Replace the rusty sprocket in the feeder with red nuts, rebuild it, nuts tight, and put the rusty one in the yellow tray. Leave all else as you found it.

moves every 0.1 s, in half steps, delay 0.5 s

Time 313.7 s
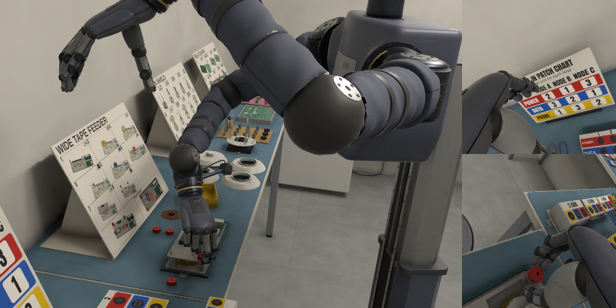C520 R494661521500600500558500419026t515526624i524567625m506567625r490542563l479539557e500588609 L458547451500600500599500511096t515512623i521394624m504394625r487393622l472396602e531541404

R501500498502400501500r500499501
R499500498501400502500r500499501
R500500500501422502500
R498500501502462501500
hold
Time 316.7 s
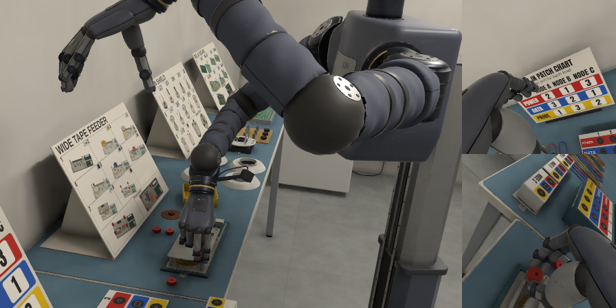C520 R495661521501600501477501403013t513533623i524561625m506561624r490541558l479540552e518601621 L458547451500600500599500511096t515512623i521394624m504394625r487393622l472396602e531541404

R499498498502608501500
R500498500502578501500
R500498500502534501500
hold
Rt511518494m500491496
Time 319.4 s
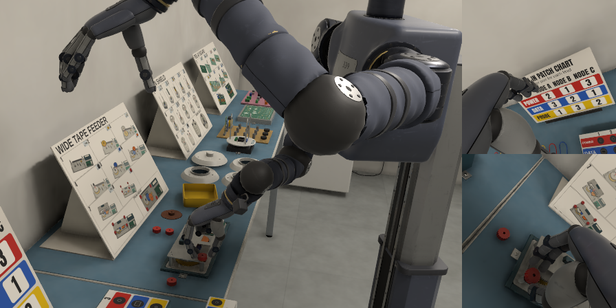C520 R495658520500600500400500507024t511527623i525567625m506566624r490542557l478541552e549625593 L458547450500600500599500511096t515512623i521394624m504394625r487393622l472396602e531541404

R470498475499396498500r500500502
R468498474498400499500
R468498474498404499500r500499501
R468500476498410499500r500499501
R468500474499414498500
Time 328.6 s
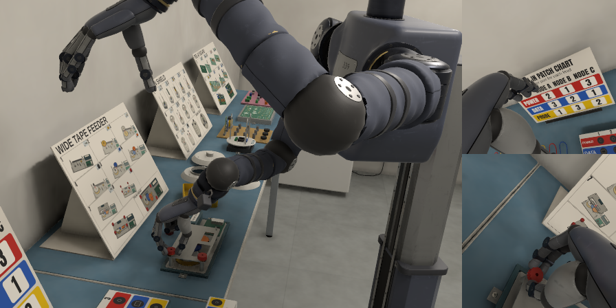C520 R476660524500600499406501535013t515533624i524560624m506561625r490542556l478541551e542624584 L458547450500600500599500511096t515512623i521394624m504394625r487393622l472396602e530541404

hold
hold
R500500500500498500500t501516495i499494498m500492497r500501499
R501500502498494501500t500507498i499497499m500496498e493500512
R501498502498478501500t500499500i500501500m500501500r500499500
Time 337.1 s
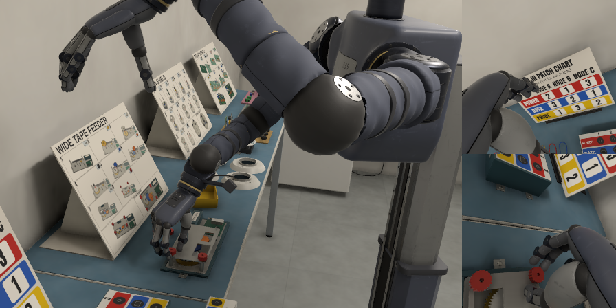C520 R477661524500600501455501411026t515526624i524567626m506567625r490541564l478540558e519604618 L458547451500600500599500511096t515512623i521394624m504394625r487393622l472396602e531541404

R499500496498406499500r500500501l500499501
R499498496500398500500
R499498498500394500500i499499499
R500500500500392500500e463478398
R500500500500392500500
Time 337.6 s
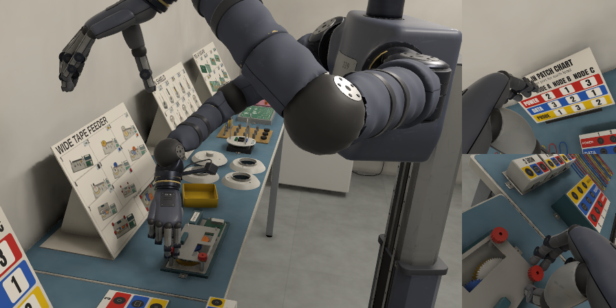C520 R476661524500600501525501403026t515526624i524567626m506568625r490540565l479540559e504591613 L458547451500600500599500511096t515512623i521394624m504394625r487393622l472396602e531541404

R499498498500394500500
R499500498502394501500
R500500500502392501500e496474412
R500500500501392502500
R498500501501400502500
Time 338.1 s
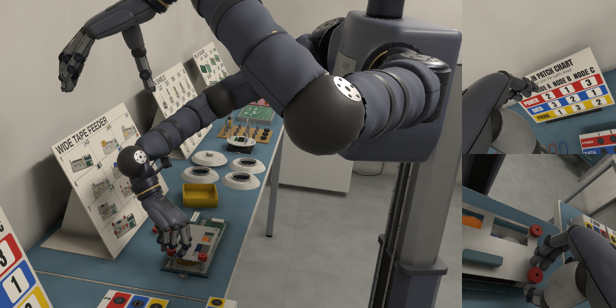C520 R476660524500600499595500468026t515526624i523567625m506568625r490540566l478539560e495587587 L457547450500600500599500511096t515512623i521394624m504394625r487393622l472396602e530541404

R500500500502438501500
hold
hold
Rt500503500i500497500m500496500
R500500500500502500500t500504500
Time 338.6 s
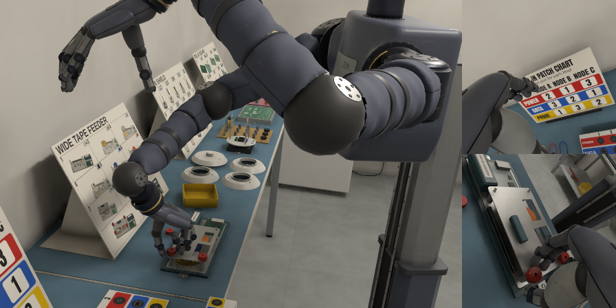C520 R476660523500600499578500562026t515526624i523567625m506568625r490540566l478539560e494582567 L458547450500600500599500511096t515512623i521394624m504394625r487393622l472396602e531541404

R500500500500512500500i500497500m500496500
R500500500500526500500t500503500i500496500m500496500
R499500502500550500500t500503500
R499502502498574501500t500503500i500501500e496508537
R501502502498592501500t500503499i500499499m500498499
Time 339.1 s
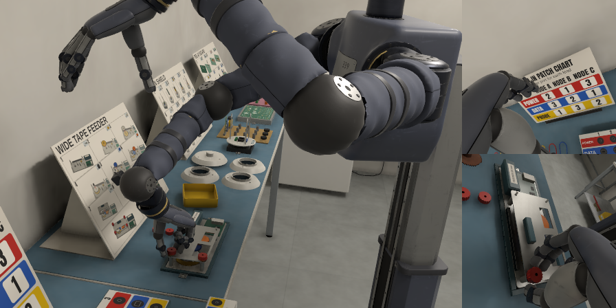C520 R476660523500600500573500568021t515529624i523565625m506564625r490540566l478539560e494582566 L457547450500600500599500511096t515512623i521394624m504394625r487393622l472396602e531541404

R501500502500602500500t501511496i499495498m500494497r500500497l501501498
R501500502500608500500t503518493i499491497m500491495e508522595
R501500502500610500500t504518494i499491498m500491496r500500497l501501497
R501498504498610501500r500500497l501500498
R503498503498610501500l501500498e534518611
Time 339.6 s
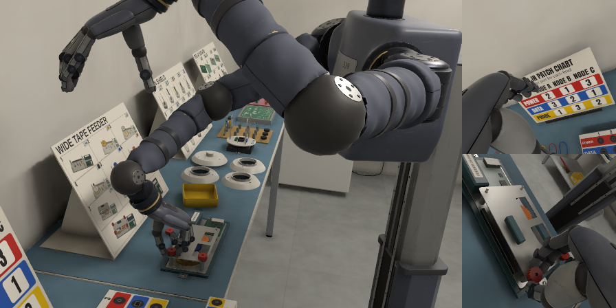C520 R476660523500600500598500520017t514531624i523564625m506562625r490540566l478539560e494584574 L458547450500600500599500511096t515512623i521394624m504394625r487393622l472396602e531541404

R502500501498608501500t503517494i498491497r500500497l500500498
R502500501500604500500r500500497l500500498
R502500501500594500500
R504500501499584502500r500501497l500501498e536514552
R504500501499578502500
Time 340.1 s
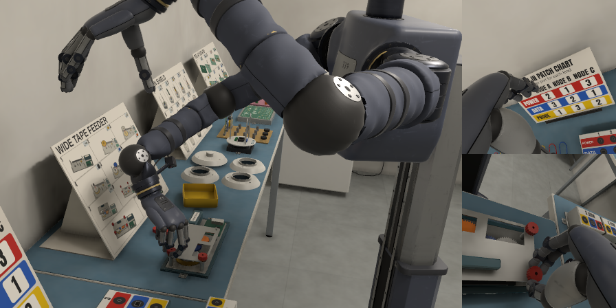C520 R476661524500600501567501426013t515533623i524562625m506561624r490540562l479540556e499590601 L457547450500600500599500511096t515512623i521394624m504394625r487393622l472396602e531541404

R504500499500576500500
R504500499500578500500r500501498l500501498
R503500497501582502500
R503500497501594502500
R503498497501606502500t504517494r500502499
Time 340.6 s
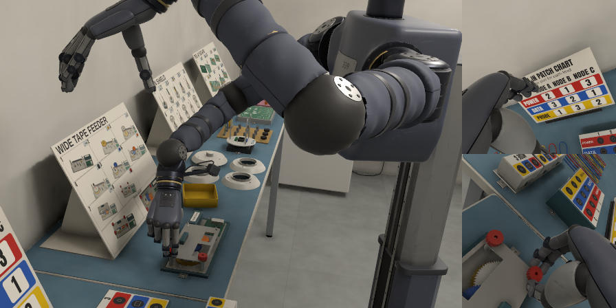C520 R476661524500600501487501401013t515533623i523562625m506560624r490541558l478541553e509593618 L457547450500600500599500511096t515512623i521394624m504394625r487393622l472396602e531541404

R501498496501610502500
R501498496502612501500
R501500498502612501500
R499498498502610501500e535536380
R499498498502610501500
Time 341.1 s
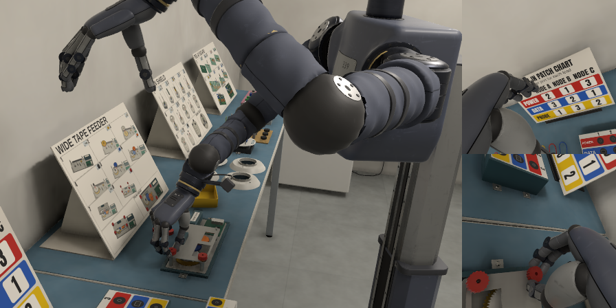C520 R477661524501600499411501453013t515533623i523562625m506560624r490543556l478542551e524610614 L458547451500600500599500511096t515512623i521394624m504394625r487393622l472396602e530541404

R501498498504592501500
R501498498504550501500t503518494m500494498
hold
R500498500500502500500
hold
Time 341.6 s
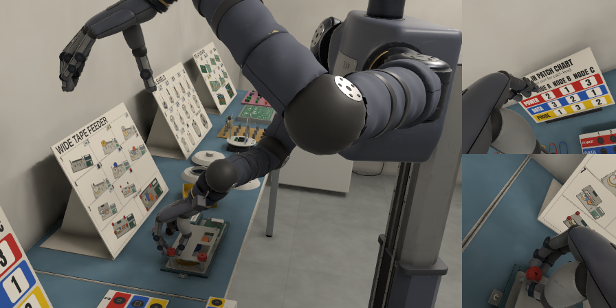C520 R477661524500600498410501544013t515533623i523562625m506560624r490543556l478542551e537622585 L458547450500600500599500511096t515512623i521394624m504394625r487393622l472396602e531541404

hold
R499498498502498499500t502511497i499494498m500496498
R499498498502492499500t500502500i500499500m500499500
R500500500500478500500t500499500i500501500m500501500e491498527
R500500500498460501500t500498500i500502500m500502500
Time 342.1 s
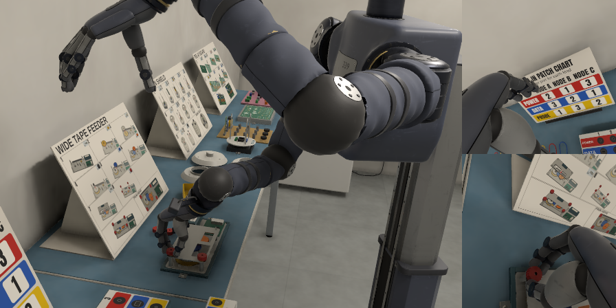C520 R477661524500600499422501563013t515533623i523562625m506560625r490543556l478542551e538622577 L458547451500600500599500511096t515512623i521394624m504394625r487393622l472396602e531541404

R500500500500436500500t500497500i500504500m500504500
R500500500500416500500i500503500
R500498500500404500500i500501500e472474606
R501500502500396500500t500498500m500503500r500499502l500499501
R501500502499394498500r500497503l500498504
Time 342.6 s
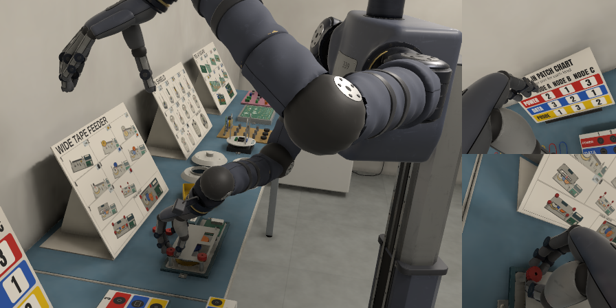C520 R477661524500600500413500549017t515531624i523564625m506561625r490543556l478542551e536622583 L458547450500600500599500511096t515512623i521394624m504394625r487393622l472396602e531541404

R501500502498394499500t500498500i500501500r500496504l500499503e446436588
R501500502498396499500r500499506l501498503
R499500502499398498500r500500505l501498503
R496500501499406498500
R497500503498418499500r500500502l501500502
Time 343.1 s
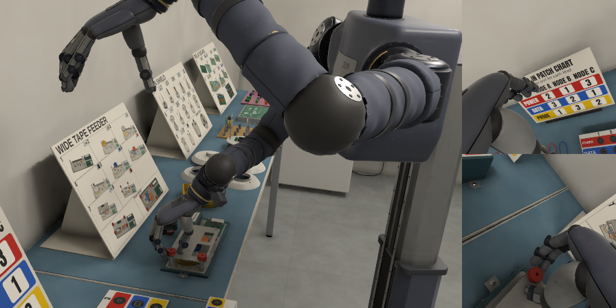C520 R477661524500600501408501461023t515528624i523566625m506566625r490542557l478541552e528614608 L458547451500600500599500511096t515512623i521394624m504394625r487393622l472396602e531541404

R497500503498422499500r500500502l501500502
R496500501500422500500
R498500499500422500500l500500501
R498498499499414498500l500501501
R498498499499402498500
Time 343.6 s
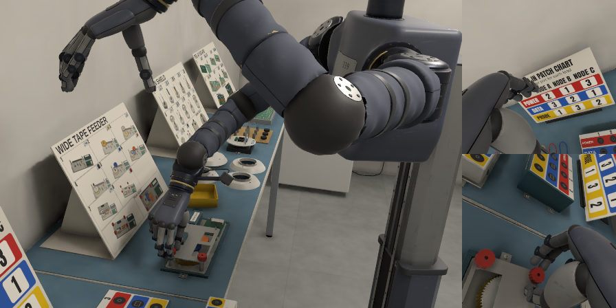C520 R477661524500600501474501403025t515527624i523567625m506567625r490540564l479538557e511595619 L457547450500600500599500511096t515512623i521394624m504394625r487393622l472396602e531541404

R499500498499396498500e460486410
R499500498500394500500r500500501
R499498498500392500500
R501498498502392499500
R500500500502392501500e485476396
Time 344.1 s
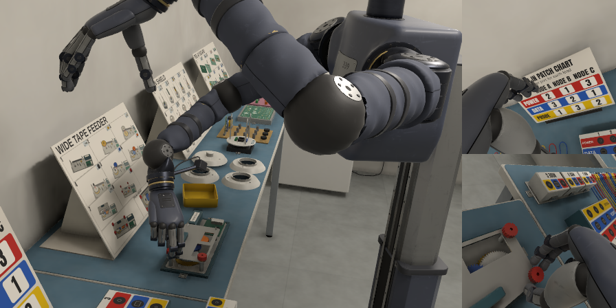C520 R476661524500600500552500414025t515527624i523567625m506567625r490540565l479539559e500590607 L458547451500600500599500511096t515512623i521394624m504394625r487393622l472396602e531541404

R500500500502392501500
R500498500502394501500
R500500500501394502500
R500500500502416501500
R500500500502460499500
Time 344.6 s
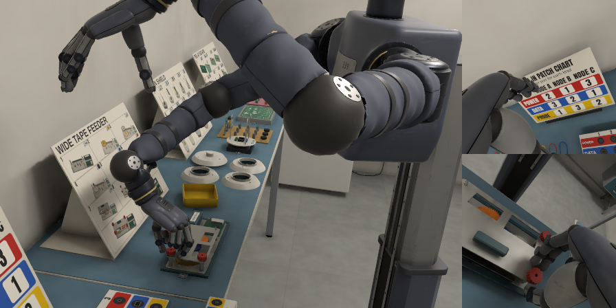C520 R476661524500600499600500498025t515527624i523567625m506567625r490540566l479539559e493585579 L458547450500600500599500511096t515512623i521394624m504394625r487393622l472396602e530541404

hold
hold
hold
Rt500503500i500496500m500495500
R500498500501502502500
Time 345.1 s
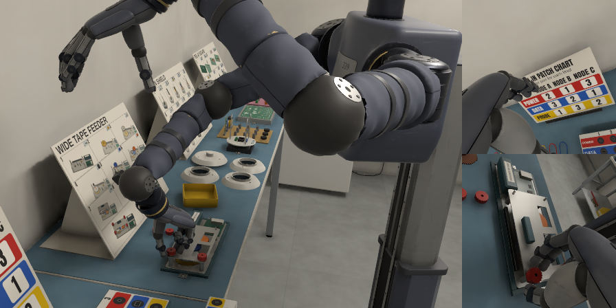C520 R476660523500600500572500569025t515527624i523567625m506567625r490540566l479539559e494581566 L458547450500600500599500511096t515512623i521394624m504394625r487393622l472396602e530541404

R500498500501512502500t500503500i500496500
R500500500500526500500t500503500i500496500m500497500
R501502502500550500500
R499500502500574500500t500499500i500501500m500499500
R501500502498592501500t501507498i499498499m500497498r500500499e497514557
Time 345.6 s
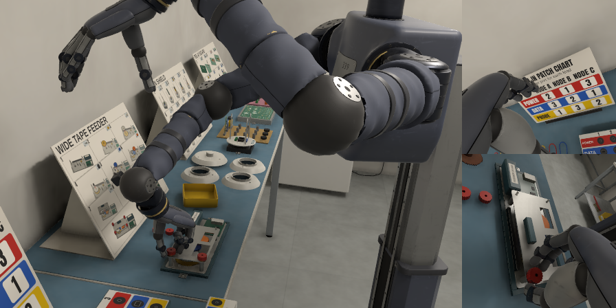C520 R476660523500600500572500569020t515529624i523564625m506564625r490540566l479539559e494581566 L458547450500600500599500511096t515512623i521394624m504394625r487393622l472396602e530541404

R501502502498604501500t502515496i499494498m499493497r500500497l500500497
R499500502500608500500t503520493i499491497m499491496
R501500504500610500500i499491497r500500497e515522606
R503500503498610501500t503519494i498490497m500491497r500500497l501501498
R503500503498608501500t503518494m500491496l501501498
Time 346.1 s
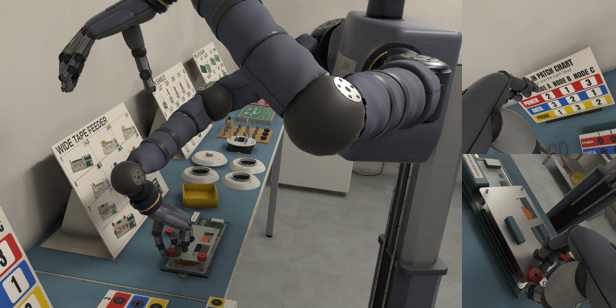C520 R476660523499600500598500520017t515530624i523562625m506561625r490540566l479539559e494584574 L458547450500600500599500511096t515512623i521394624m504394625r487393622l472396602e531541404

R503500503498606501500r499500497l501501498
R502500501498604501500t504518494r499500497l500500498
R502500501498594501500
R502500501500584500500r500501497l500500498
R504500501501580502500
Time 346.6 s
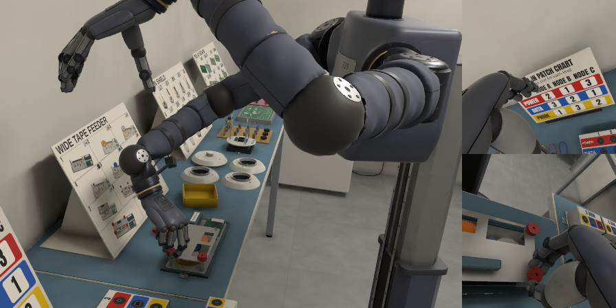C520 R476661524500600501567501426013t514533623i523561625m506560625r491540561l479540555e499590601 L457547450500600500599500511096t515512623i521394624m504394625r487393622l472396602e531541404

R504500501501578502500
R504500499501576502500t503517494r500501499l500501499
R504500499501582502500e562564491
R503500497501594502500
R503500497501606502500m500492497r500501499
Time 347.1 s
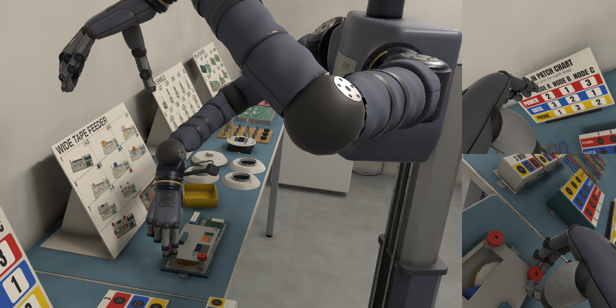C520 R476661524501600501486501401013t515533624i523562625m506560625r490541557l479540552e509593618 L457547450500600500599500511096t515512623i521394624m504394625r487393622l472396602e531541404

R501500498501610502500
R501500498501610502500e554562406
R501500498502610501500
R499500498502610501500
R499500496502610501500e522522373
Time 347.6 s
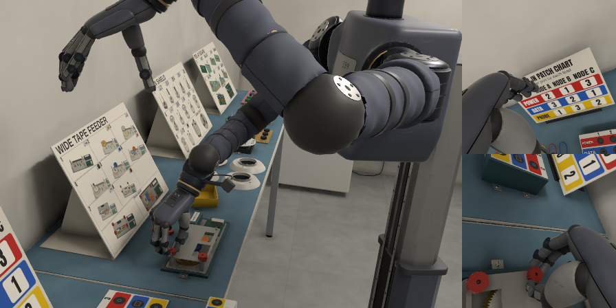C520 R476661524501600500417501445013t515533624i523561625m506560624r490542556l478541551e525610613 L458547451500600500599500511096t515512623i521394624m504394625r487393622l472396602e531541404

R501500498504594501500
R501498498504550499500
R501498498502514499500
Rt503515495i499492497m500493497r499501500
Rt503513496i499493498m500494498
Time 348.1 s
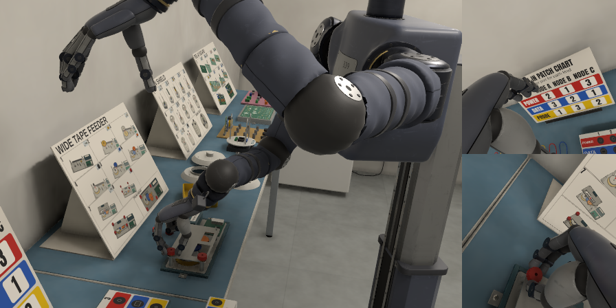C520 R476661524500600498410501544013t515532624i523561625m506560625r490542556l478541551e537622585 L458547451500600500599500511096t515512623i521394624m504394625r487393622l472396602e531541404

Rt503511497i499494498m500495498
hold
Ri499493498m499495498
R499498498
hold
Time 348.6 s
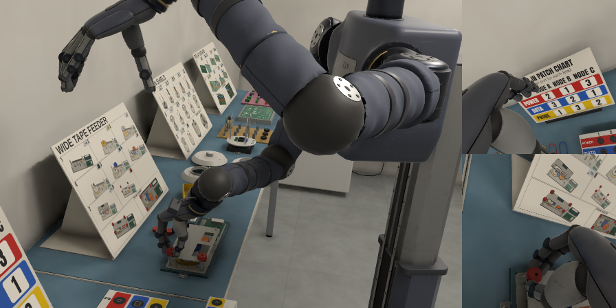C520 R476661524500600500422500563014t515532624i523561625m507560625r490543556l478541551e537622577 L458547451500600500599500511096t515512623i521394624m504394625r487393622l472396602e531541404

hold
hold
Rt502507499i499496499m500497499
R499500498500494500500t500501500i500499500m500499500
R502500499500478500500t500499500i500501500m500501500
R502500499500458500500t500498500i500503500m500503500
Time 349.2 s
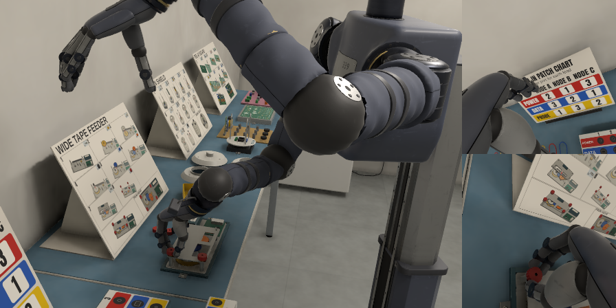C520 R476661523500600500422500563014t515532624i524561625m506560625r490543556l478541551e537622577 L458547451500600500599500511096t515512623i521394624m504394625r487393622l472396602e531541404

R500500500500436500500t500497500i500504500m500504500e486494575
R500500500500416500500t500496500
R501500502499402498500t500498500m500503500
R501500502499394498500t500498500i500501500m500503500r500500503l500499504e463460610
R501500502498392501500r500498505
R499500502498392501500r500499504l500499503
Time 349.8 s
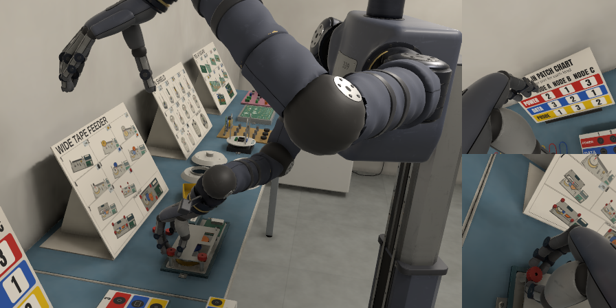C520 R476661523500600500404500528021t515529624i524565626m506564626r490543556l478541551e536622587 L458547450500600500599500511096t515512623i521394624m504394625r487393622l472396602e531541404

R499500502499394498500r500500503l500500502
R499500502499398498500r500500502
R499500502498408499500r500500502l501500502
R497500503498416499500r500500502
R497500503499418498500r500500502e440440486
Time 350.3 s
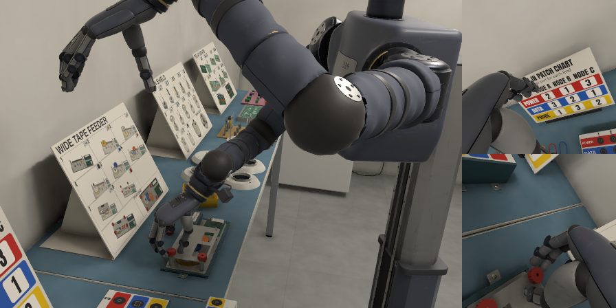C520 R477661523500600501418500442025t515527624i524567626m506567626r490542560l478540555e525611613 L458547451500600500599500511096t515512623i521394624m504394625r487393622l472396602e531541404

R494500502500418500500r500499501l500500501
R496500499500418500500r500499501
R499498498499410498500
R498498499499398498500r500499501l501499501
R499500498499392498500
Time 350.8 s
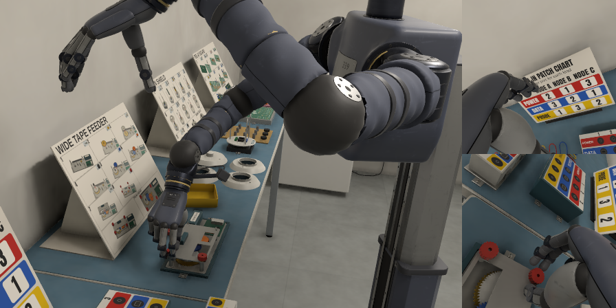C520 R477661524500600501491501400025t515527624i524567626m506567626r490542563l478540557e507592618 L458547451500600500599500511096t515512623i521394624m504394625r487393622l472396602e531541404

R499500498500390500500e464482396
R500500500500390500500r500500501l500500501
R500500500502390499500
R500500500502390501500e485470396
R500500500501390502500
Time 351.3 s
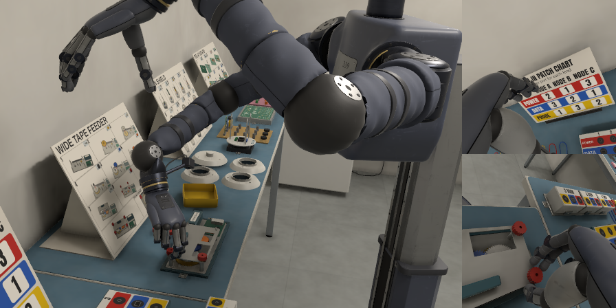C520 R476661524500600500572500431026t515527624i524567626m506567626r490540565l479539558e498589599 L458547451500600500599500511096t515512623i521394624m504394625r487393622l472396602e531541404

R498498501502416501500
R500498500502460499500
hold
hold
hold
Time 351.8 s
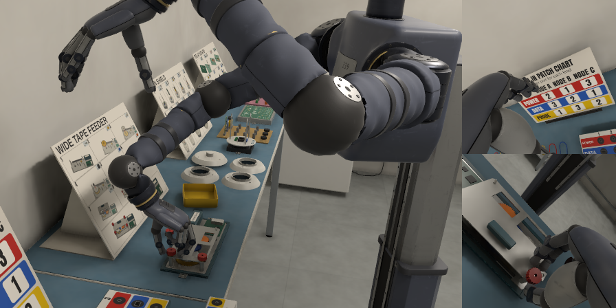C520 R476660523500600499594500535026t515527624i524567626m506567626r490540566l478539559e493582572 L458547450500600500599500511096t515512623i521394624m504394625r487393622l472396602e530541404

hold
hold
R500502500
hold
hold
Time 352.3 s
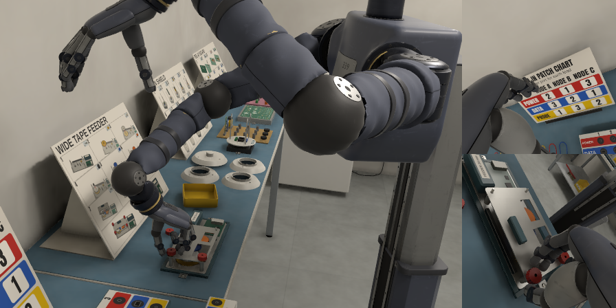C520 R476660524500600500590500544026t515527624i524567626m506567626r490540566l478539559e493582569 L457547451500600500599500511096t515512623i521394624m504394625r487393622l472396602e530541404

hold
hold
Rt500504500i500495500m501495500
R500500500501502502500i500494500
R500500500501512502500t500504500i500494500m500494500
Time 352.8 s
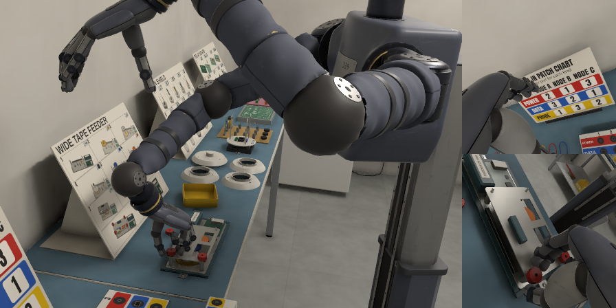C520 R476661523500600500590500544026t515527624i524567626m506567626r490540566l478539559e493582569 L458547451500600500599500511096t515512623i521394624m504394625r487393622l472396602e530541404

R500500500500526500500t500504500
R501500502500550500500t500505499i499496499m500497499e497502532
R501502502498572501500t501512496i499494497m500494497r500500497l501500497
R501502502498590501500t502516495i498492497m500493496
R501500502499600498500t503515495r500500497e510518593
R501500502499604498500t504517494i498492497m499492496r500500497l501501498
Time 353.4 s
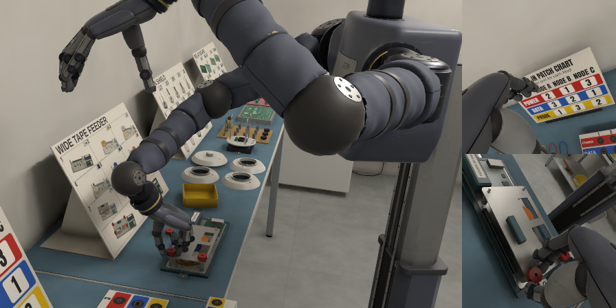C520 R476660523500600500594500535017t515530624i524562626m506562626r490540566l478539559e493582570 L458547450500600500599500511096t515512623i521394624m504394625r487393622l472396602e530541404

R501500502498604501500t504518494i499491497l501501498
R502500501499604502500r500500497l501501498e528510604
R502500501500602500500r500501497l500500498
R501500502500596500500
R502500501498588501500t505517494r500501497l500500498
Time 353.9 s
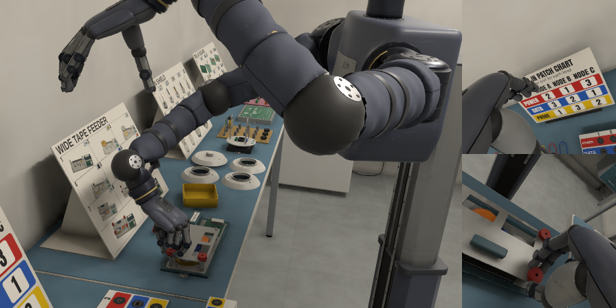C520 R476661524500600501588500453014t514532624i523561625m506561625r490540562l479540556e495586591 L457547451500600500599500511096t515512623i521394624m504394625r487393622l472396602e531541404

R504500499499582502500e539520549
R504500499500580500500e559554533
R504500499500580500500i498490497r500501498l500501499e573574517
R502500499501584502500
R501500498501588502500
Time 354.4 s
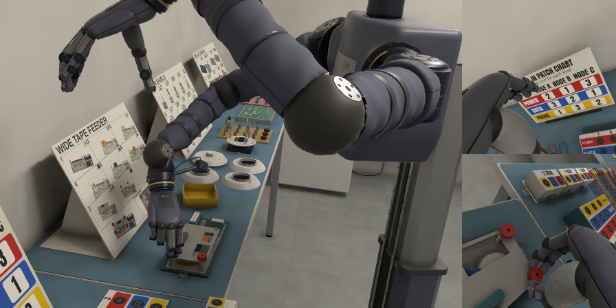C520 R476661524500600501515501401013t514533624i524560625m506561625r490541558l479540553e502588614 L458547450500600500599500511096t515512623i521394624m504394625r487393622l472396602e531541404

R501500498501594502500
R501500498502602501500
R499500498502606501500
R499500498502606501500t504516494m500493497r499501500l500501499
R502500499502578501500t505515495i497491497
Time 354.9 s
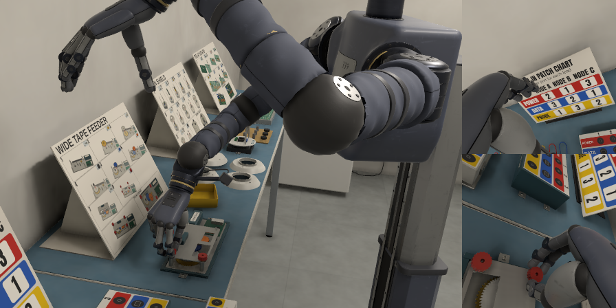C520 R477661524501600500441500420013t515533623i525561625m506561624r490542556l478541551e519604618 L457547451500600500599500511096t515512623i521394624m504394625r487393622l472396602e530541404

R502500499502536501500
hold
hold
hold
hold
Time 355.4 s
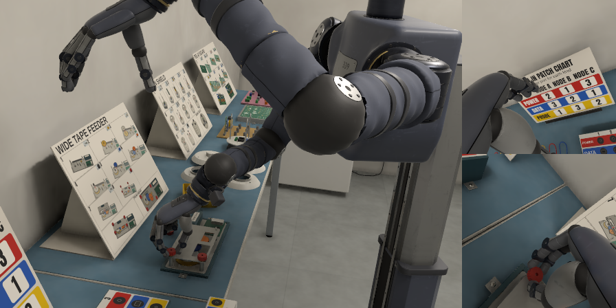C520 R477661524501600499400501496013t513533623i524560625m506561624r490543556l478542551e535620599 L458547450500600500599500511096t515512623i521394624m504394625r487393622l472396602e530541404

R500500500502504499500t507516495
R500500500502526499500
R500500500500544500500e510510454
R502500499500534500500
hold
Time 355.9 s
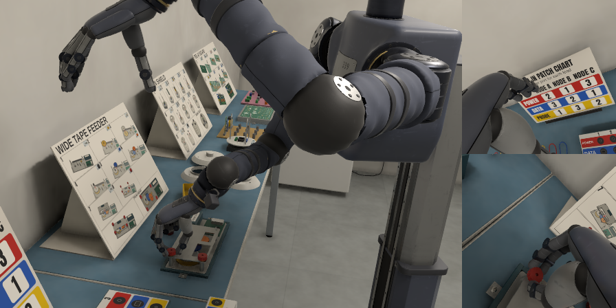C520 R477661523500600499400500500013t513533623i524560625m506561624r489543556l478542551e535621597 L458547450500600500599500511096t515512623i521394624m504394625r487393622l472396602e531541404

hold
Rt509515495
R501500502500504500500
R500500500500526500500
R500500500500544500500
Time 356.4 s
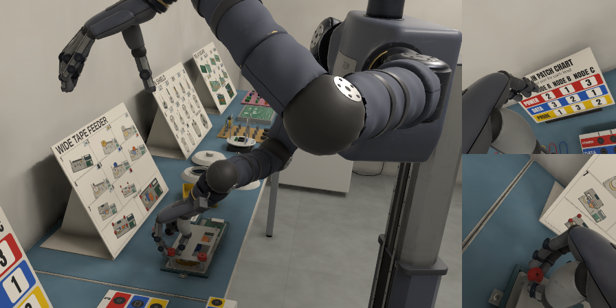C520 R477661523500600500403500523013t512533623i524560625m506561625r489543556l478542551e537622590 L457547450500600500599500511096t515512623i521394624m504394625r487393622l472396602e531541404

R502500499500534500500
Rt506516494i498491496m500492497
hold
Rt506517494i498490496m500491497
R501498502500504500500
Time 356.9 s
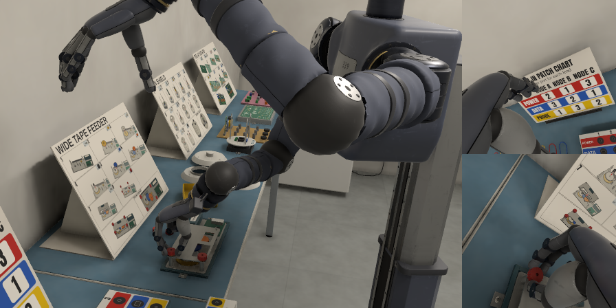C520 R476661523500600499408500539013t515533623i523560625m506562625r489543556l478542551e538623585 L458547450500600500599500511096t515512623i521394624m504394625r487393622l472396602e531541404

R501498502502526499500
R501500502502544499500
R501500502500534500500
hold
R503500503
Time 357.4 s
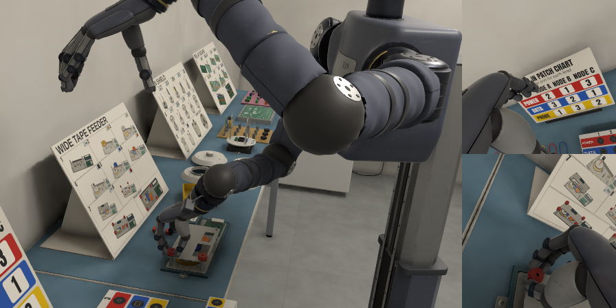C520 R477661523500600499411500545013t515533623i524560625m506562625r489543556l478542551e539623582 L457547451500600500599500511096t515512623i521394624m504394625r487393622l472396602e531541404

Ri498492497m500489495
Rt503513496i499494498m500492497
R503498503t501504499i500498499m500497499
Rt500499500i500501500m499501500
R503496503t500498500i499502500m499502500
